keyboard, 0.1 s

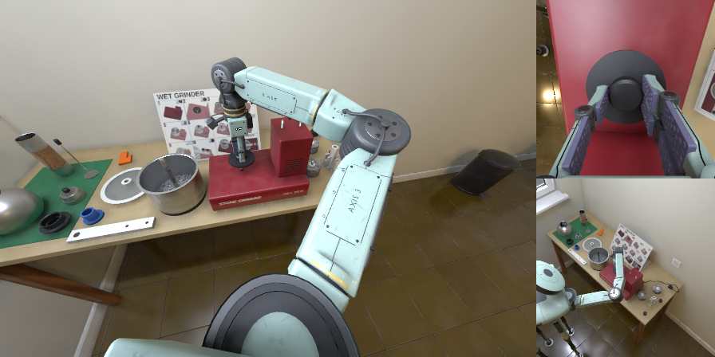R -95 397 491, 0 100 0, -27 0 96, 38. Base. Head 8 47. Camera 1344, 0 73 68, 100 0 0

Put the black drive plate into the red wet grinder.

> a2 f11 s1 q1 x11
